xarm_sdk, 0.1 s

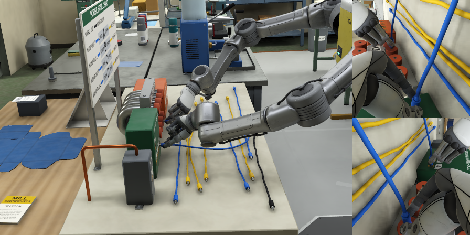R 807 -31 51, 77 -2 -64, -1 100 -4, 5, tips 16 35 134, 17 65 135, 7 49 68, -11 46 60. L 807 192 50, 78 2 -63, 1 100 4, 5, tips 16 -35 134, 17 -64 136, 7 -49 67, -11 -47 60. Base. Camera 702 1628 724, 4 -93 -37, -100 -2 -5
right.set_servo_cartesian([807.0, -30.7, 50.7, -176.2, 49.9, -176.6])
right.set_gripper_position(43)
right.move_thumb(16.0, 35.3, 134.4)
right.move_index(17.5, 64.5, 135.5)
right.move_middle(6.6, 49.0, 67.8)
right.move_ring(-11.1, 46.4, 59.9)
left.set_servo_cartesian([806.8, 191.8, 50.3, 176.5, 50.9, 176.6])
left.set_gripper_position(44)
left.move_thumb(15.9, -34.6, 134.0)
left.move_index(17.5, -63.8, 135.5)
left.move_middle(7.3, -48.5, 67.3)
left.move_ring(-10.7, -46.8, 60.4)
base.move(0.0, 0.0, 0.0)

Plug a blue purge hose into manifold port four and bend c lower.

right.set_servo_cartesian([793.6, -29.4, 50.0, -176.2, 49.9, -176.6])
right.set_gripper_position(96)
right.move_thumb(15.0, 31.1, 134.7)
right.move_index(16.5, 69.1, 135.5)
right.move_middle(6.6, 47.5, 71.8)
right.move_ring(-11.1, 44.4, 64.9)
left.set_servo_cartesian([793.7, 192.4, 50.3, 176.5, 50.9, 176.8])
left.set_gripper_position(99)
left.move_thumb(15.0, -30.4, 134.3)
left.move_index(16.4, -69.5, 135.5)
left.move_middle(7.3, -47.5, 72.3)
left.move_ring(-10.7, -44.8, 65.4)
